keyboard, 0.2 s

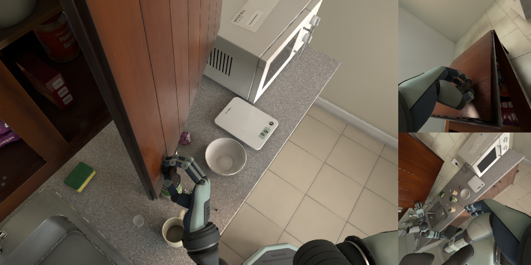R 550 300 273, -82 23 -52, -20 75 64, 81, tips 13 -10 103, 18 89 104, 3 90 105, -11 90 102. L -47 493 203, -79 -8 61, -56 52 -65, 13, tips 17 -31 99, 23 -57 106, 3 -57 106, -10 -52 102. Camera 1020, 2 87 49, 100 -2 0

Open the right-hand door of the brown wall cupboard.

R> w1 L> d8 s8 e1 l1 z20 thumb -2 14 3 index -2 -10 -1 middle 0 -8 -1 ring 0 -9 0
